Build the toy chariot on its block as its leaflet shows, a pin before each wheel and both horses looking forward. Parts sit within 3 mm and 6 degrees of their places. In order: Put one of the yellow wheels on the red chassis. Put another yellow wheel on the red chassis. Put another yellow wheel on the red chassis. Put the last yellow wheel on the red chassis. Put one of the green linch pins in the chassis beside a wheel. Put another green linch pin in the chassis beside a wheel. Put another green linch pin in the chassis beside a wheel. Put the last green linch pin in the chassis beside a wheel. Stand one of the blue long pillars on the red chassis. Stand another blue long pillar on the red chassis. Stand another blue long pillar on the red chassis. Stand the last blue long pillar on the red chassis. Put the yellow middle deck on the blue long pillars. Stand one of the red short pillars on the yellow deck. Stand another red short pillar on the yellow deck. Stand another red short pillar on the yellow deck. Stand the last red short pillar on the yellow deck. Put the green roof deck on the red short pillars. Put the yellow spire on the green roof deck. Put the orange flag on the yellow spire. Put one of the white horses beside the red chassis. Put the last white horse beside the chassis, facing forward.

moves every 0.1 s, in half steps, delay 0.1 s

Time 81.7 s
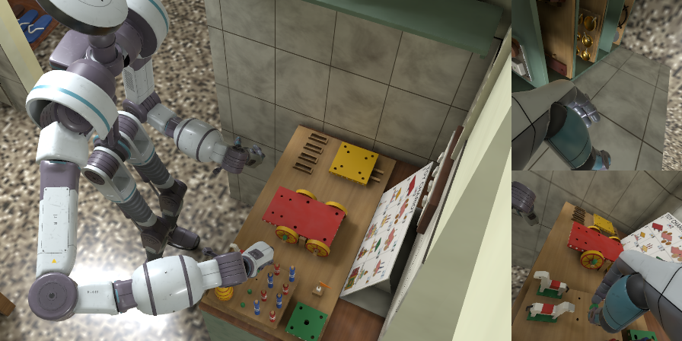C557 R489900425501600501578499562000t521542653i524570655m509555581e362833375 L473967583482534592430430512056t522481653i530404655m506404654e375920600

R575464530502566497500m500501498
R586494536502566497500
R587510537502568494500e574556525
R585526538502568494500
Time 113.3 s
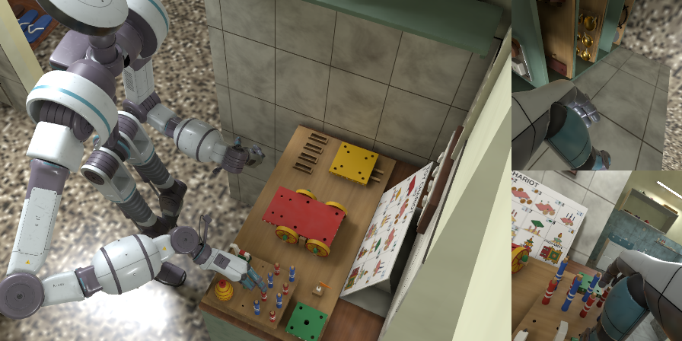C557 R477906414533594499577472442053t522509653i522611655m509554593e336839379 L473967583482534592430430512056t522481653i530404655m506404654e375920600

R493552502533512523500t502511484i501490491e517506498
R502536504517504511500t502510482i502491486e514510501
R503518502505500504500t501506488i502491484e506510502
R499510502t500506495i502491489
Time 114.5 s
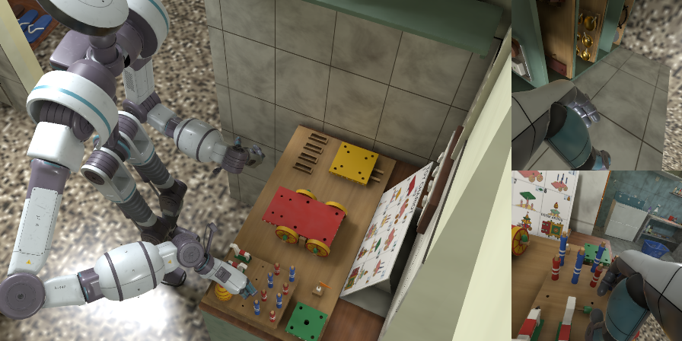C557 R475915415521596516575494434013t524533634i526581636m509554593e338841379 L473967583482534592430430512056t522481653i530404655m506404654e375920600

R509502505489488507500t500501500i500500499m499500500
R512504507482476514500t500501500
R513508510477466517500i500501500
R511510509475466516500
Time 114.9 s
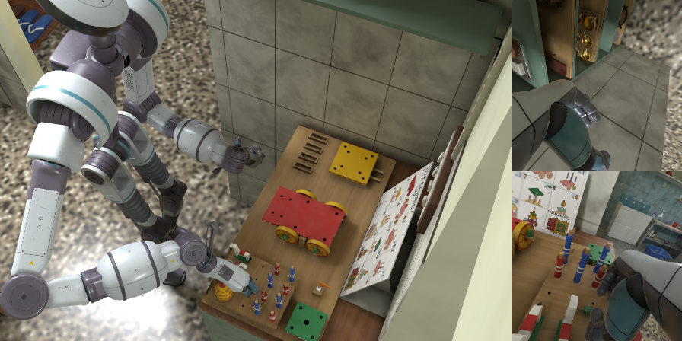C557 R476916416515598511581494441012t524535633i526580635m508554593e341843380 L473967583482534592430430512056t522481653i530404655m506404654e375920600

R506510505480476512500
R503506502488486509500m501500500
hold
R500500500499498502500
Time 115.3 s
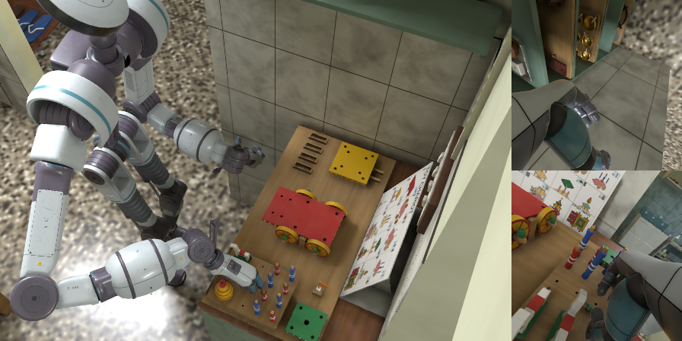C557 R477918417505600499590495457011t524536633i526580635m508554593e346846380 L473967583482534592430430512056t522481653i530404655m506404654e375920600

hold
hold
R500504500
R498508499
R498510499
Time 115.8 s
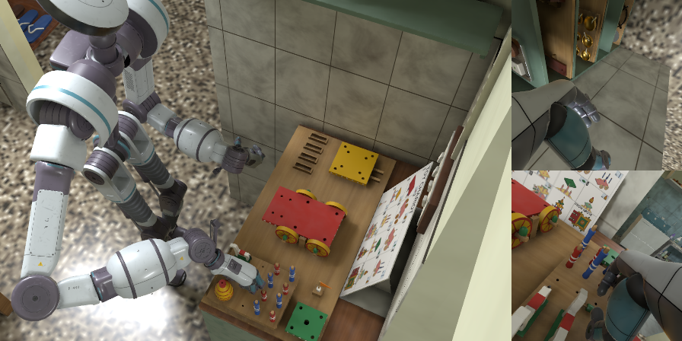C557 R477918417505600498591495458011t524536633i526580635m509554593e346846380 L473967583482534592430430512056t522481653i530404655m506404654e375920600

R501512498500498500500
R501512498
R500512500
R500512500
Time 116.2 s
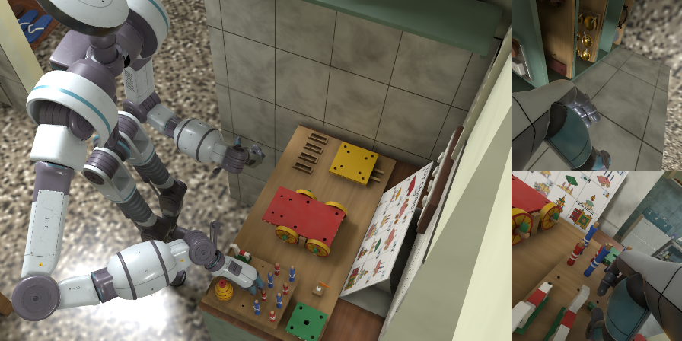C557 R477921416504600498591495459011t524536633i526580635m509554593e346847380 L473967583482534592430430512056t522481653i530404655m506404654e375920600

R500512500
R501512498
R501512498
R500514500500498500500
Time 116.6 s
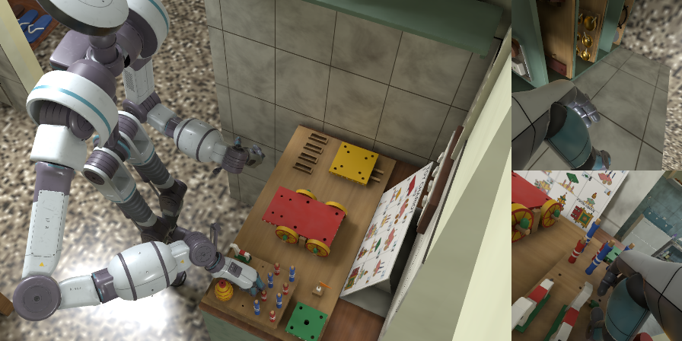C557 R477923416504600498591495459011t524536633i526580635m509554593e346848381 L473967583482534592430430512056t522481653i530404655m506404654e375920600

R498512499
R498510499
R500498500
R500496500
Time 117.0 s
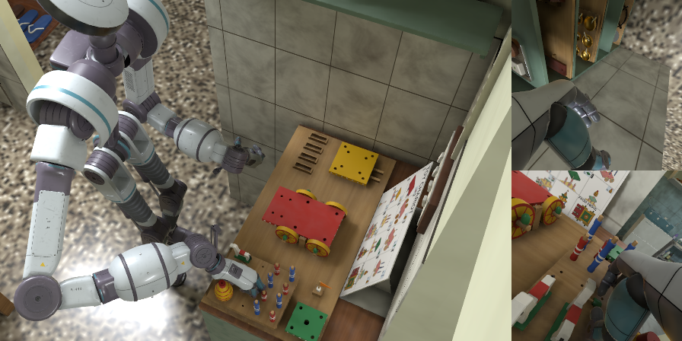C557 R477925416504600498591495460011t525536633i526580635m509554593e346849381 L473967583482534592430430512056t522481653i530404655m506404654e375920600

hold
hold
hold
hold
Rt500501500i500499501
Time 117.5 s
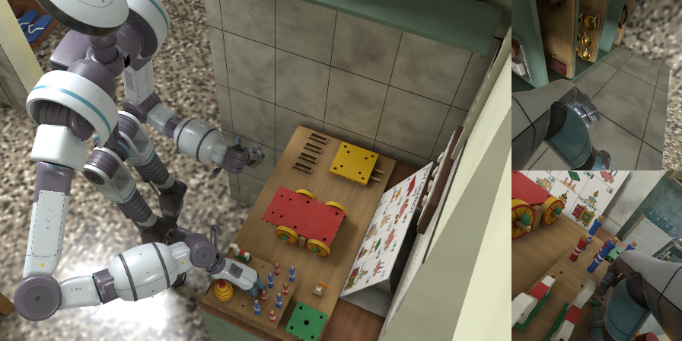C557 R477924416504600498591495460011t524536633i526580635m509554593e346849381 L473967583482534592430430512056t522481653i530404655m506404654e375920600

Rt500504500i501496501
hold
Ri500495500
Rt500502500i500495500
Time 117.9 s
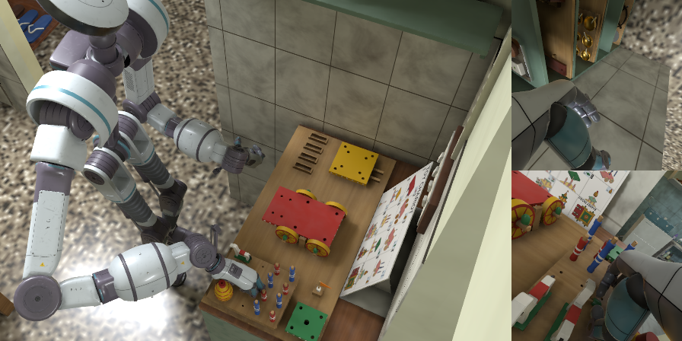C557 R477924416504600498591495460006t525539633i527577636m509554593e346849381 L473967583482534592430430512056t522481653i530404655m506404654e375920600

Rt499502500i500495500
Rt500503500i501495500
Rt500504500i501494500
Rt500504500i501495500
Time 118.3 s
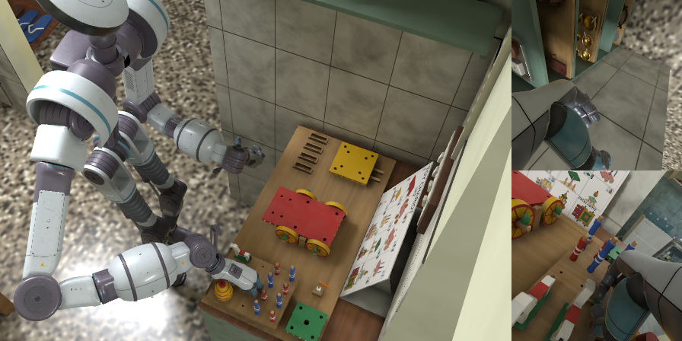C557 R477924416505600498591495460000t524542634i527570636m509554593e346849381 L473967583482534592430430512056t522481653i530404655m506404654e375920600

Rt500500499i500499499
R498502499t500502498i500497497m500500498
Rt500503498m500499496
Rt501505498i501496498
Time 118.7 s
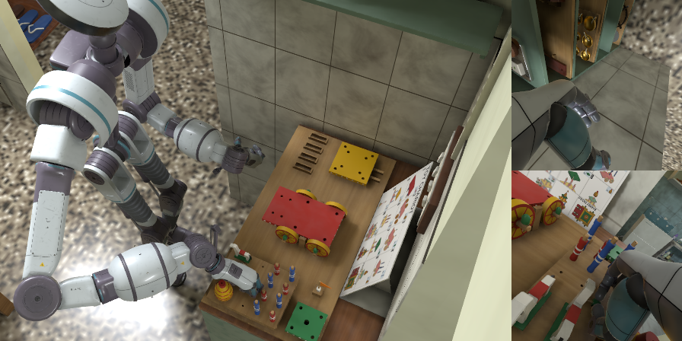C557 R477924416504600498591495460000t524542633i527570636m509554592e346849381 L473967583482534592430430512056t522481653i530404655m506404654e375920600

R500502500m500500496
Rm500500496
R500504500t500504498m500500496
Rm500500496
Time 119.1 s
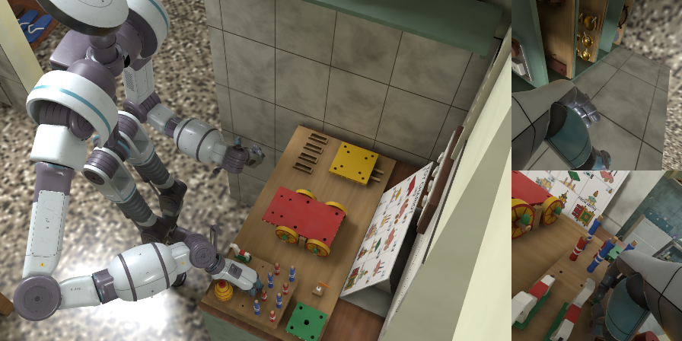C557 R477924416505600498591495460000t524542633i528570636m509554586e346849381 L473967583482534592430430512056t522481653i530404655m506404654e375920600

hold
Rm500501497
hold
hold
R500494500m500501499
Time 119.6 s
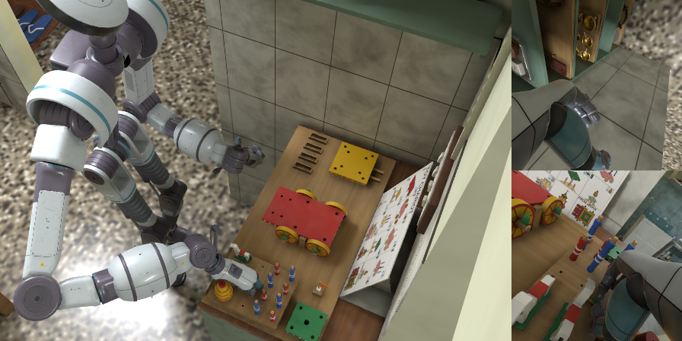C557 R477925416504600498591495460000t524542633i528570636m509555582e346849381 L473967583482534592430430512056t522481653i530404655m506404654e375920600

R500484500
R503460500
R505440504500498500500
R516418512500496500500
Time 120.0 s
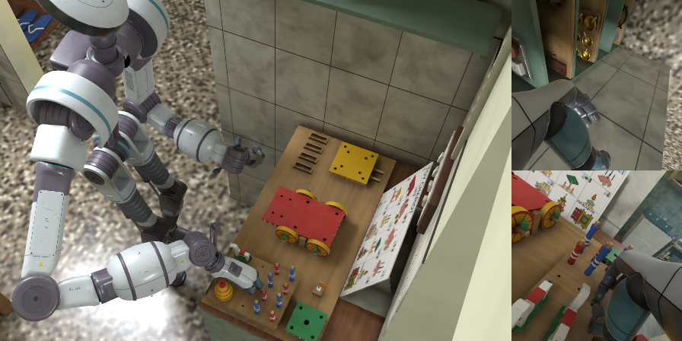C557 R477919416505600498591495460000t524542633i528570636m509555581e346847380 L473967583482534592430430512056t522481653i530404655m506404654e375920600

R529410525500496500500
R545416540500496500500
R558434553500496500500
R574456565500494500500e591560523
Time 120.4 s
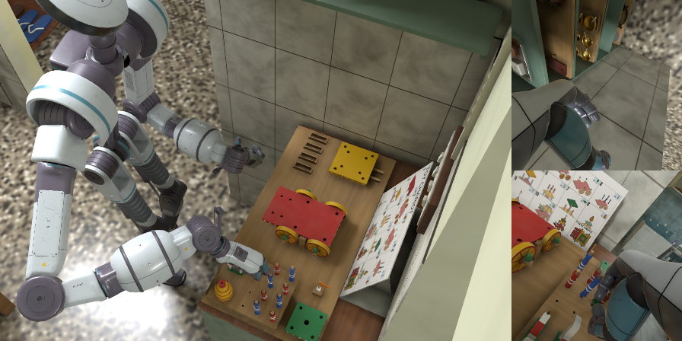C557 R485901423505600498593495463000t524542633i528570636m509555581e355849380 L473967583482534592430430512056t522481653i530404655m506404654e375920600

R585474576500494500500e611568533
R595490583500494500500e623572544
R597498588500494500500e624570553
R598502589e622560559
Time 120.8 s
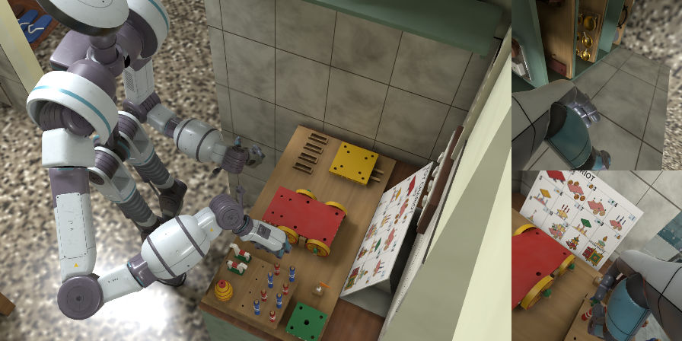C557 R504898440505600499594495467000t524542633i528570636m509555581e378863389 L473967583482534592430430512056t522481653i530404655m506404654e375920600

R598504589500496500500
R598502589498494499500
R598504586498494499500
R597504588500494497500
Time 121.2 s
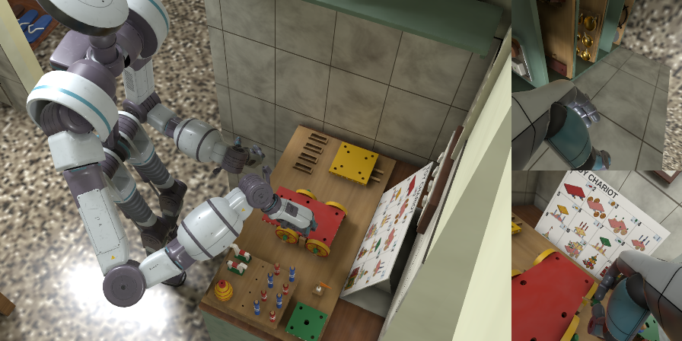C557 R524898458504600499595495470000t524542633i528570636m509555581e402872402 L473967583482534592430430512056t522481653i530404655m506404654e375920600

R597504588500494497500e603512570
R597504588501494498500
R598504586498494499500
R596512585
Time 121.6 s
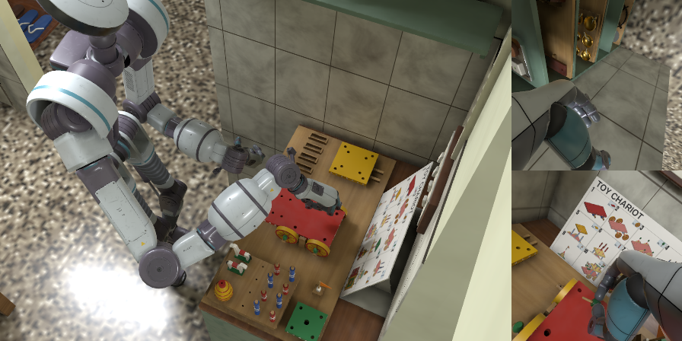C557 R544899476504600499597496475000t524542633i528570636m509555581e423873418 L473967583482534592430430512056t522481653i530404655m506404654e375920600

R593518582500496497500e581498578
R584532575501494498500e563498572
R572550564e550504566
R558572550501496496500e529514558
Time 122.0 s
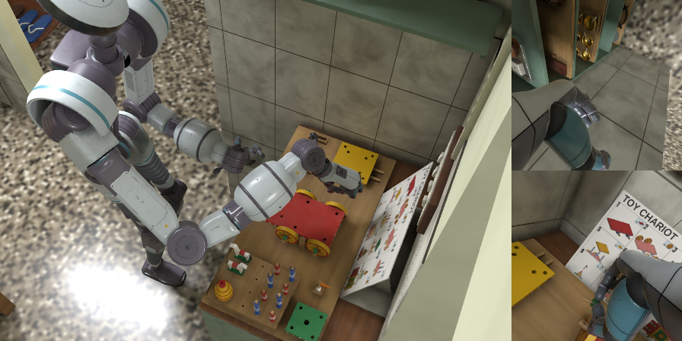C557 R559903490504600499597496478000t524542633i528570636m509555581e436873430 L473967583482534592430430512056t522481653i530404655m506404654e375920600

R542590537501496496500
R526594522500496497500
R513590510500496497500
R504566501
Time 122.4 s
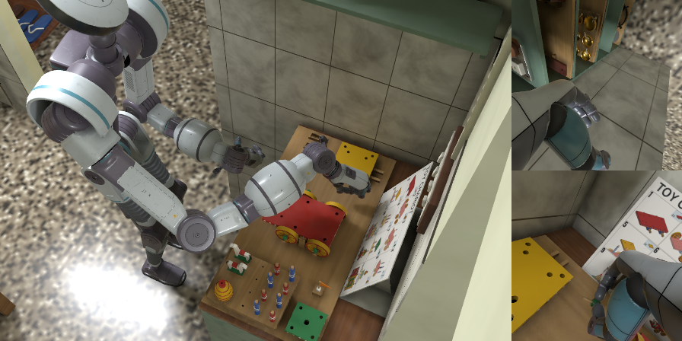C557 R568922498504600499598496481000t524542633i528570636m509555581e440877443 L473967583482534592430430512056t522481653i530404655m506404654e375920600

R500538497
R498516496
hold
hold
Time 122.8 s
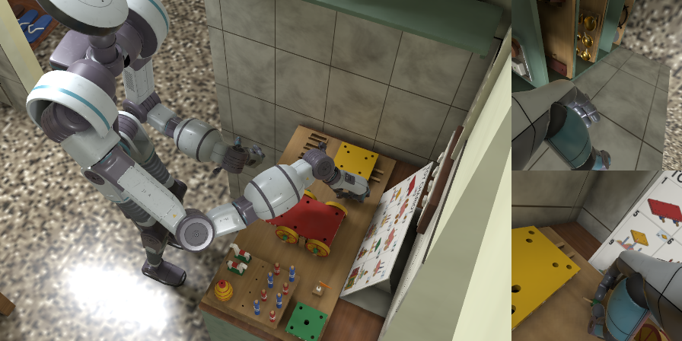C557 R568927498505600499598495481000t524542633i528570636m509555581e439879444 L473967583482534592430430512056t522481653i530404655m506404654e375920600

Rt501504499
R500502500
R501506498
R504510498
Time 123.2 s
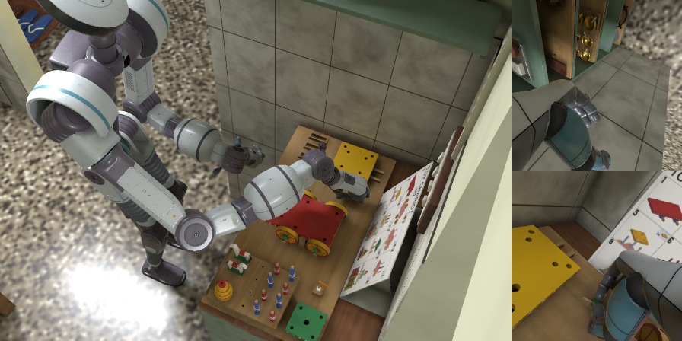C557 R568927498506600499598494481000t524542634i528570636m509555581e439879444 L473967583482534592430430512056t522481653i530404655m506404654e375920600

R504512498
R503512500
R500512500
R498510499
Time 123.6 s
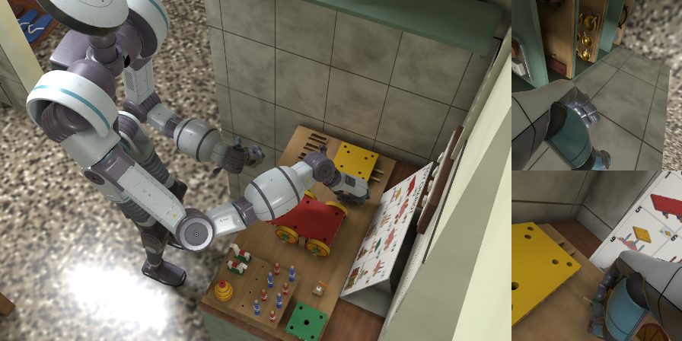C557 R569929497506600499598494481000t524542633i528570636m509555581e439880444 L473967583482534592430430512056t522481653i530404655m506404654e375920600

R500500500
hold
R500500500
hold
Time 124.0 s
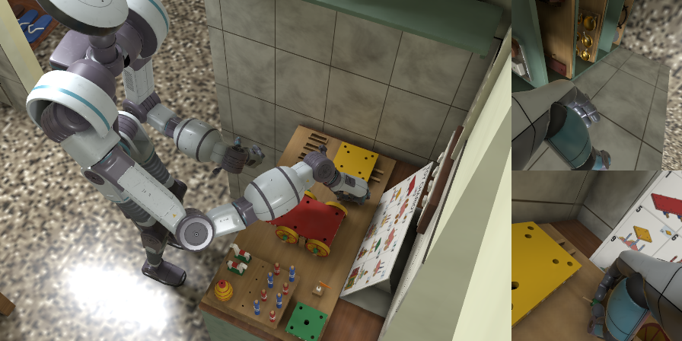C557 R569929497506600499598494481000t524542634i528570636m509555581e439880444 L473967583482534592430430512056t522481653i530404655m506404654e375920600

hold
hold
Ri500497499
Rt500501499i500499499
Rt500499500i500501500
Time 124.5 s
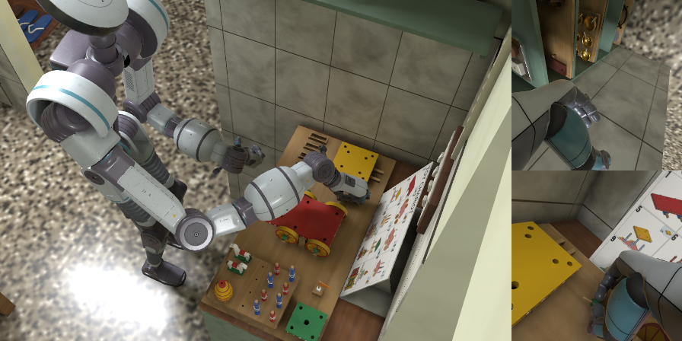C557 R569929497506600499598494481000t524542634i527570636m509555581e439880444 L473967583482534592430430512056t522481653i530404655m506404654e375920600

hold
Rt500498500i500501500
Ri500502500
Rt500497500i499505500m500499503
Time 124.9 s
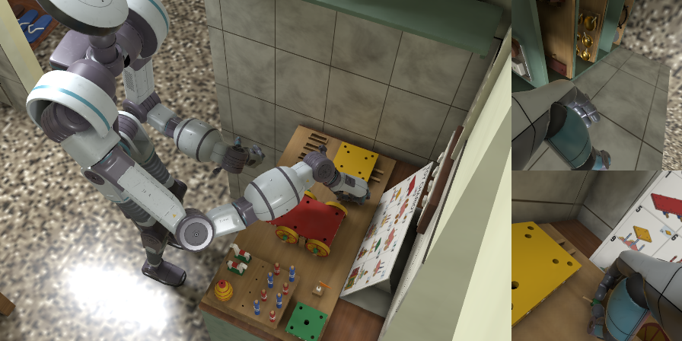C557 R569929497506600499598494481001t524541633i527571636m509555581e439880444 L473967583482534592430430512056t522481653i530404655m506404654e375920600

Rt500495500i499508500m500499507
Ri499507500m500499508
Rt500498500m500500507
Rm500500505
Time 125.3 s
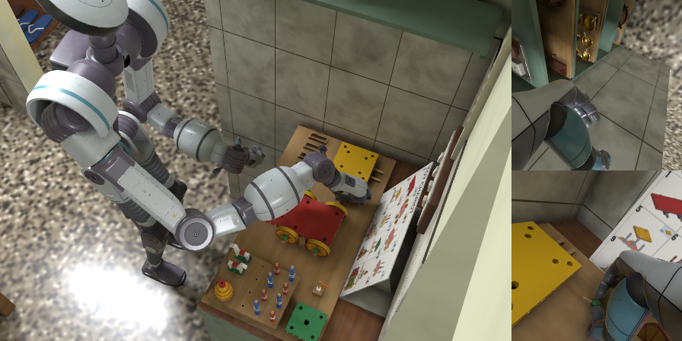C557 R569929497506600499598494481009t524536633i526578636m509554588e439880444 L473967583482534592430430512056t522481653i530404655m506404654e375920600

hold
R500498500
R498486499
R497470500
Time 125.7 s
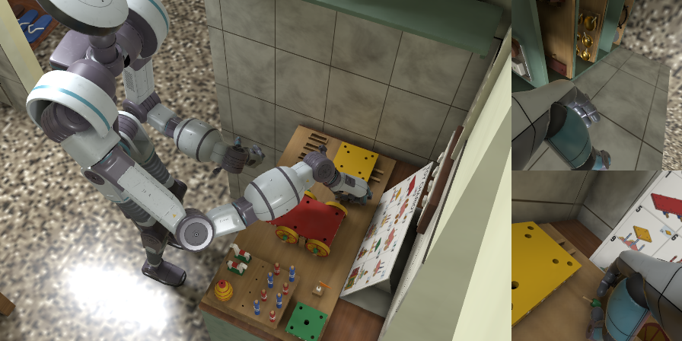C557 R569929497505600499598494481010t524536633i526580636m509554592e439879444 L473967583482534592430430512056t522481653i530404655m506404654e375920600

R497458500
R499458502
R500468500
R499480502
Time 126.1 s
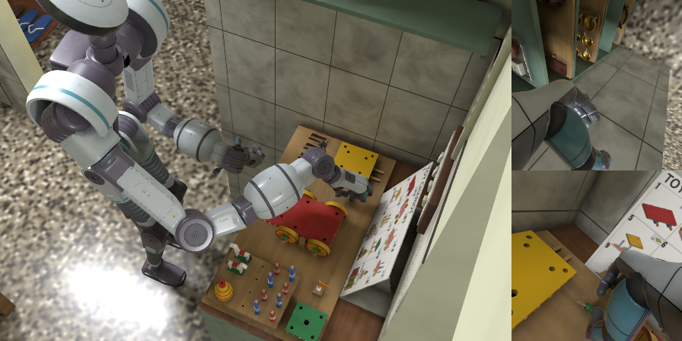C557 R568922497506600499598494481010t524536633i526580636m509554592e439878443 L473967583482534592430430512056t522481653i530404655m506404654e375920600

R500490500
R500496500
hold
hold
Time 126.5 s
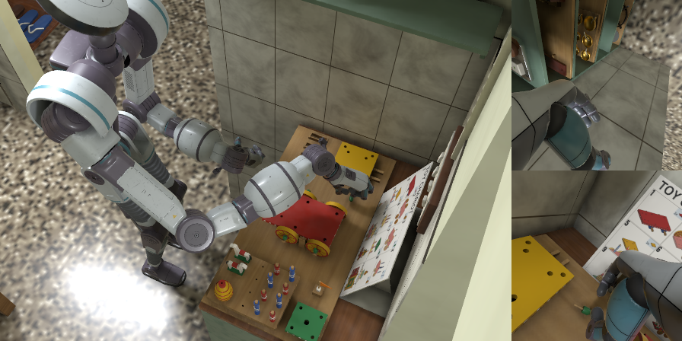C557 R568919497506600499598494481010t524536633i526580636m509554592e440877442 L473967583482534592430430512056t522481653i530404655m506404654e375920600

R499508494511498499500i500501500
R497514490522496497500
R497520485531494496500
R499518489532494494500e466516476
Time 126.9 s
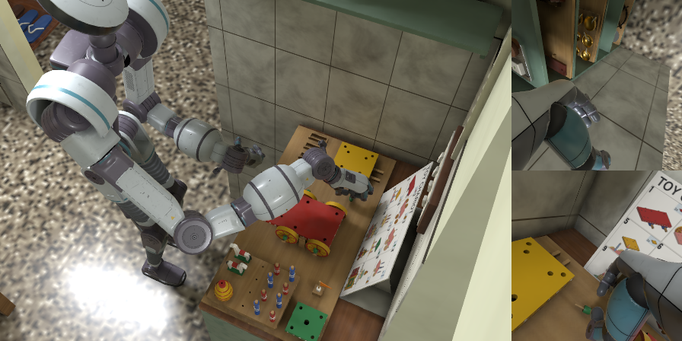C557 R568921497506599509598495482011t524536633i526580636m509554592e436880440 L473967583482534592430430512056t522481653i530404655m506404654e375920600

R499516492526496495500e473512479
R500510497518498496500
R500506500
hold
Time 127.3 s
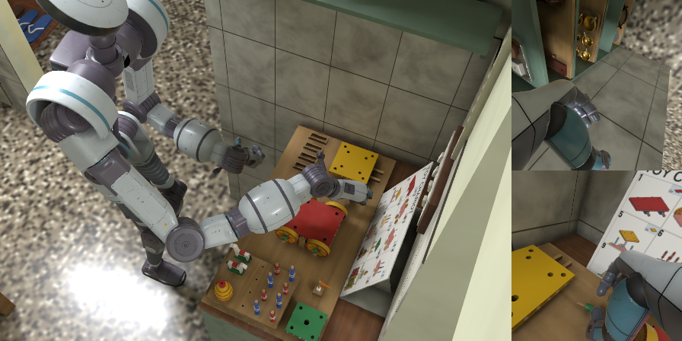C557 R568924496509597525599495484011t524536633i526581636m509554592e432882437 L473967583482534592430430512056t522481653i530404655m506404654e375920600

hold
hold
hold
R502504501
R500508503
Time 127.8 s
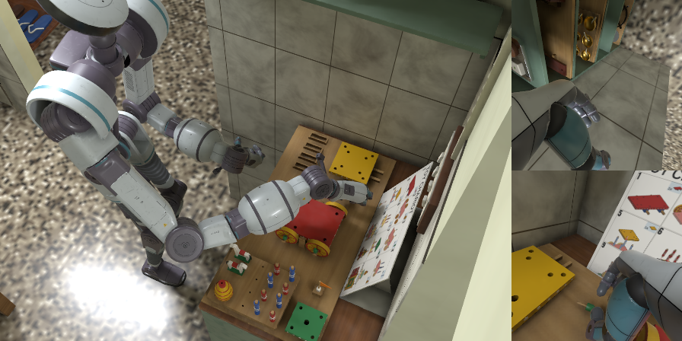C557 R568924496509596525599495484011t524536633i526581636m509554592e432882437 L473967583482534592430430512056t522481653i530404655m506404654e375920600

R499512504
R499512504
R502512504501502498500
R502512504
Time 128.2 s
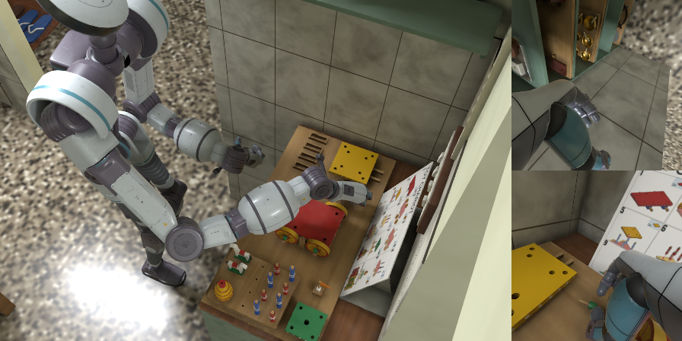C557 R568926497509596525599495484011t524536633i526581636m509554592e432883438 L473967583482534592430430512056t522481653i530404655m506404654e375920600

R500512503
R500512503
R500512503
R502512504
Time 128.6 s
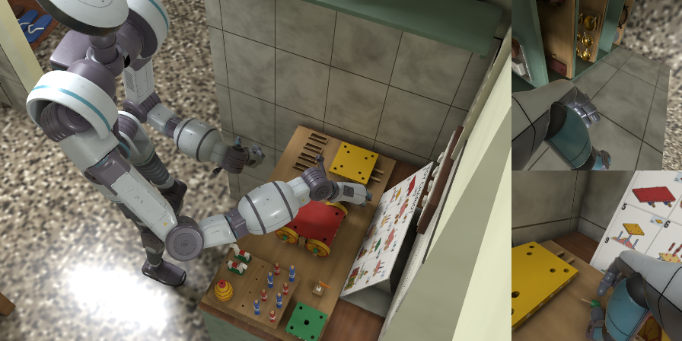C557 R568929498510596525598495483011t524536633i526581636m509554592e432884439 L473967583482534592430430512056t522481653i530404655m506404654e375920600

R502512504
R499510504
R500508503
R500500500
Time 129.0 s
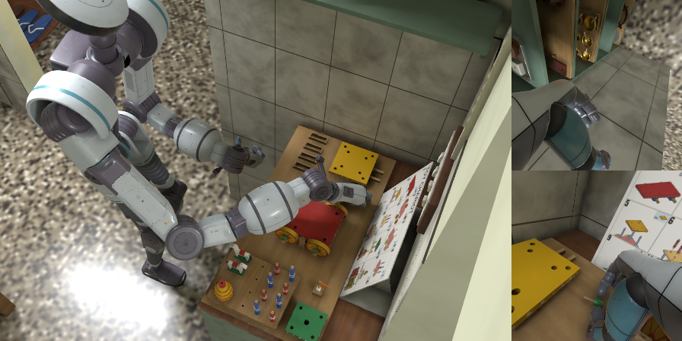C557 R568930498510596525598495483011t524536633i526581636m509554592e432884440 L473967583482534592430430512056t522481653i530404655m506404654e375920600

hold
hold
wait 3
Rt500501500i500498499
Rt500504500i500494500
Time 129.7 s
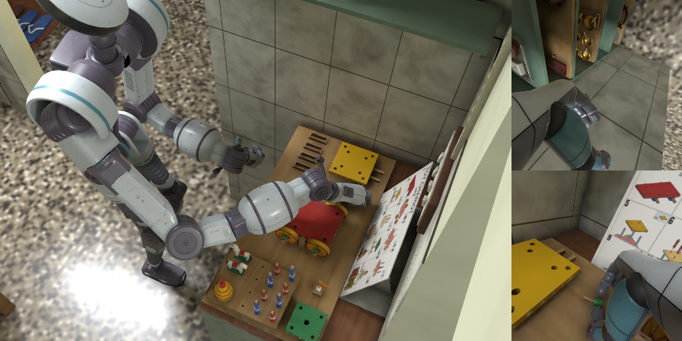C557 R568930498510596525598495483010t524536633i526580636m509554592e432884440 L473967583482534592430430512056t522481653i530404655m506404654e375920600

hold
Rt500504500i501495500
Ri501494500
Rt500502500i501495500
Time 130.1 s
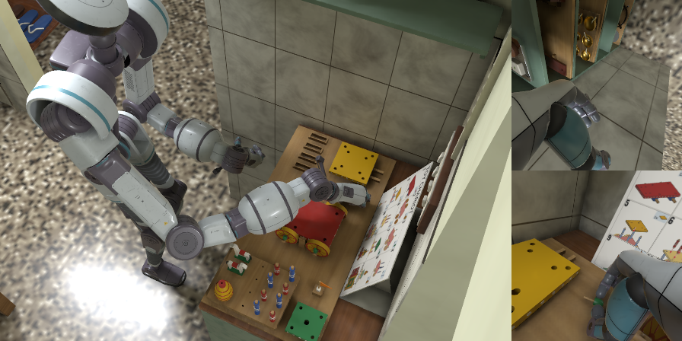C557 R568930498510596525598495483003t524540633i527574636m509554592e432884440 L473967583482534592430430512056t522481653i530404655m506404654e375920600

Rt500503500i500495500
Rt500500499i500499499
Rt500502498i500498498m500500498
R500502503m500499496
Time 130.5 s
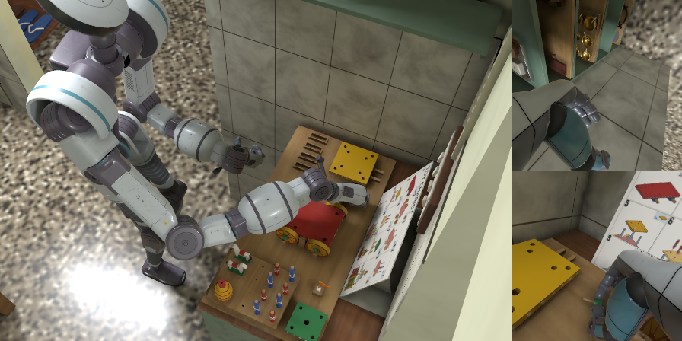C557 R568930498510596525598495483001t524541633i527571636m509554592e432884440 L473967583482534592430430512056t522481653i530404655m506404654e375920600

Rt501504499i501496499
R500502500m500500496
Rm500500496
Rm500500496
